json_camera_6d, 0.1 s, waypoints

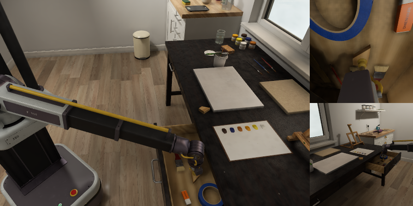R 192 338 987, 11 73 67, -93 31 -19, 40. Camera 915, 0 -76 -65
{"arm": {"position": [0.192, 0.338, 0.987], "rotation": [0.350, 0.603, -0.717, -0.930, 0.313, -0.191], "gripper": 0.040}}

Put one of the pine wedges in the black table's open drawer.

{"arm": {"position": [0.192, 0.331, 0.982], "rotation": [0.350, 0.603, -0.717, -0.930, 0.315, -0.189], "gripper": 0.040}}
